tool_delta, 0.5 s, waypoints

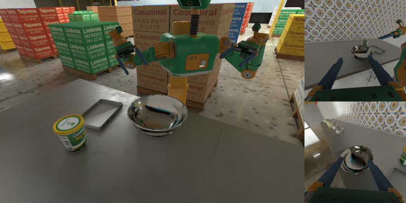R -75 226 626, 48 46 -75, -88 28 -40, 80. L 337 207 639, -78 25 -57, -61 -16 78, 80. Camera 1347, -1 54 84, 100 2 0

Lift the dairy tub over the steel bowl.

R488652556435507515500 L500500500500500500500
